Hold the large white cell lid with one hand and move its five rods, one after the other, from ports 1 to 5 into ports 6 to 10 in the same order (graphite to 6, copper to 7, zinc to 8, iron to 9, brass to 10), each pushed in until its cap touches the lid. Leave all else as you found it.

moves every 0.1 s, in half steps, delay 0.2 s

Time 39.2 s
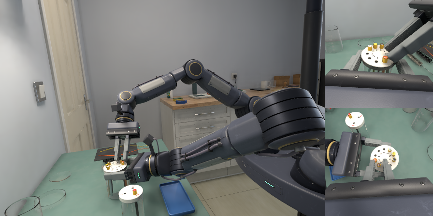C510 R460569396495575434400500507018e533502463 L452575393404516522523500597074e553523330

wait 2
R502498500
R502494500
R502482500
R502466500
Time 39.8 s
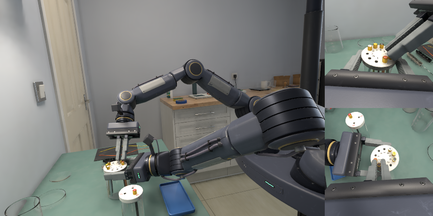C510 R460569396495575434400500507009e533502463 L452575393404516522523500597074e553523330

R502454500
R502446500
R500440502
R502440501
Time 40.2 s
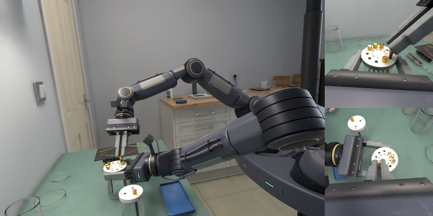C510 R460563396496575434400500507009e534500463 L452575393404516522523500597074e553523330

R502442501
R501450504
R500456502500504500500
R502462500500510500500
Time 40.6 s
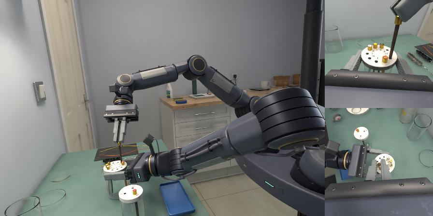C510 R460551396495574433400500507009e536497463 L452575393404516522523501597074e553523331

R502470489500514500500
R498482474500516500500
R497494460500516500500
R495500454498514500500
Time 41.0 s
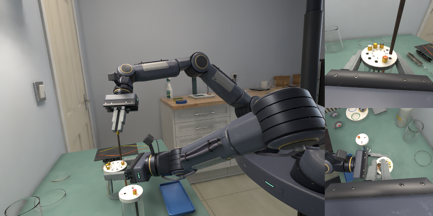C510 R460543395491574434401500514009e539494462 L452575393404516522523501597074e553523331

R496506466498510500500
R498510484500506500500
R501508498
R502506501
